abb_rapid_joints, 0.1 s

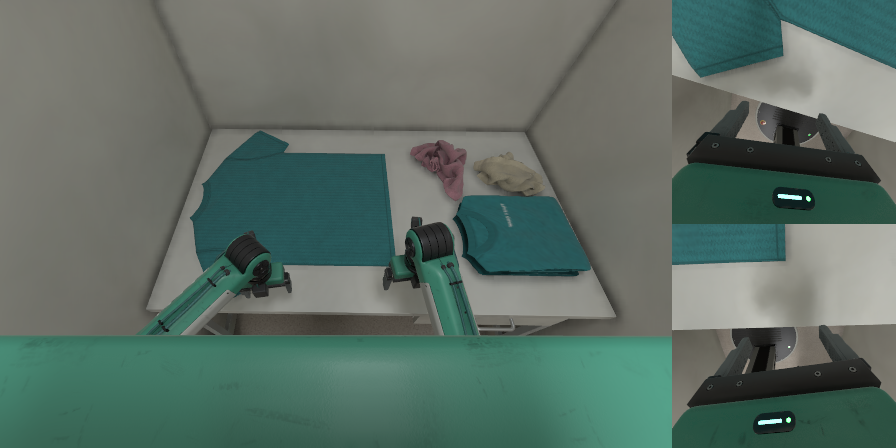R joints -5 4 -14 118 3 -113 7, 394 -181 957, 0 0 -100, 14 -99 0, 100. L joints 4 28 -37 113 25 -98 50, 389 182 908, 0 0 -100, 13 -99 0, 100. Torso joints 883. Base. Head 0 57. Camera 122 1 1660, 54 0 -84, 0 -100 0
T_ROB_R: MoveAbsJ [-4.9,3.7,-13.8,118.2,2.6,-112.6,7.3], vmax, fine, tool0;
T_ROB_R: g_MoveTo 100.0;
T_ROB_L: MoveAbsJ [3.9,27.8,-36.9,112.8,24.8,-97.6,50.3], vmax, fine, tool0;
T_ROB_L: g_MoveTo 100.0;
Set_torso [882.8];
Set_base [0.0,0.0,0.0];
Set_head [0.1,57.4];

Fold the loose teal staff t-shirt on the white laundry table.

T_ROB_R: MoveAbsJ [-2.9,6.2,-15.6,115.3,5.4,-111.0,1.4], vmax, fine, tool0;
T_ROB_R: g_MoveTo 95.0;
T_ROB_L: MoveAbsJ [1.7,27.7,-33.3,112.4,24.1,-97.3,55.8], vmax, fine, tool0;
T_ROB_L: g_MoveTo 95.0;
